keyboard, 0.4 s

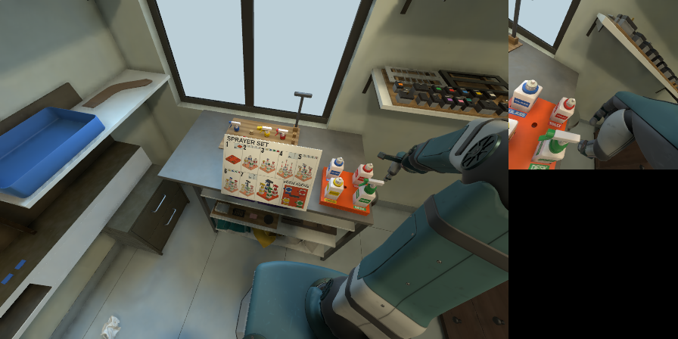R 504 570 421, -1 100 0, 63 0 77, 19, tips 15 23 124, 15 71 125, 6 43 74. Base. Camera 825, 0 79 61, 100 0 0

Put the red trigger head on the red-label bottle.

B 1 0 0.1
